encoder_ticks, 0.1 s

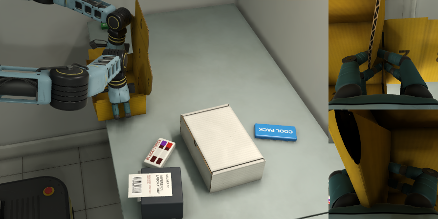R joints 82 15 -109 79 -96 71 158, 472 -47 2, 0 -7 -100, 1 100 -7, 15, tips 19 -17 107, 19 15 104, -19 15 104, -19 -16 107. L joints 62 35 -76 80 76 -92 -50, 474 184 15, -20 1 -98, 5 100 0, 0, tips 18 -7 122, 19 -20 130, -19 -6 124, -19 7 124. Torso joints 678. Base. Camera 386 -1104 1003, 16 72 -68, 97 -22 -1
2980,2214,803,2952,958,2858,3847,15,19,-17,107,19,15,104,-19,15,104,-19,-16,107,2749,2445,1179,2958,2907,1005,1482,0,18,-7,122,19,-20,130,-19,-6,124,-19,7,124,678,0,0,2048

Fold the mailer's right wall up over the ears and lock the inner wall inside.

2971,2212,800,2938,959,2852,3837,11,19,-13,105,19,11,105,-19,11,104,-19,-10,104,2746,2431,1174,2927,2912,1002,1467,0,18,-22,108,19,1,122,-19,5,120,-19,-5,119,676,0,0,2048
